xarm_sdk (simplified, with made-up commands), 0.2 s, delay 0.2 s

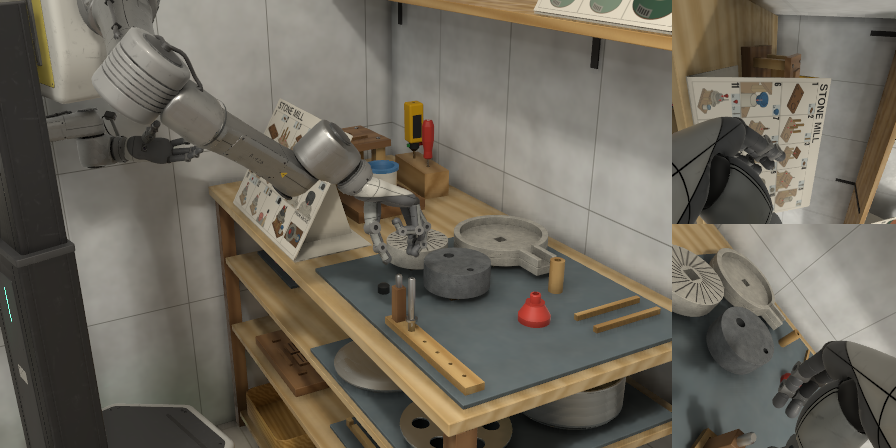R 302 -677 956, -3 -27 -96, 97 -25 5, 37, tips 14 24 134, 26 78 136, 7 77 135, -11 43 71. L 294 61 1035, 20 -85 49, -84 11 53, 104, tips 9 10 133, 25 -112 135, 6 -113 135, -11 -113 131. Base. Camera -582 -1577 1520, 59 72 -37, 76 -65 -3
right.set_servo_cartesian([301.7, -676.5, 955.7, 177.3, 15.7, 74.8])
right.set_gripper_position(302)
right.move_thumb(14.2, 24.2, 134.2)
right.move_index(25.6, 77.7, 135.6)
right.move_middle(6.9, 77.0, 135.2)
right.move_ring(-10.7, 43.5, 71.1)
left.set_servo_cartesian([293.7, 61.4, 1035.2, 46.8, -43.8, 46.2])
left.set_gripper_position(850)
left.move_thumb(8.8, 10.0, 133.1)
left.move_index(24.9, -112.4, 134.9)
left.move_middle(6.5, -112.6, 135.3)
left.move_ring(-11.4, -113.2, 131.3)
base.move(0.0, 0.0, 0.0)

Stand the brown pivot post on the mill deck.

right.set_servo_cartesian([298.8, -678.9, 941.2, 177.9, 16.1, 74.2])
right.set_gripper_position(305)
right.move_thumb(13.9, 24.0, 134.2)
right.move_index(25.6, 77.5, 135.6)
right.move_middle(6.9, 76.6, 135.2)
right.move_ring(-11.5, 43.5, 71.1)
left.set_servo_cartesian([294.0, 61.5, 1035.2, 46.8, -43.7, 46.2])
left.move_thumb(8.8, 9.9, 133.1)
left.move_index(24.9, -112.5, 134.8)
base.move(0.1, 0.0, 0.0)
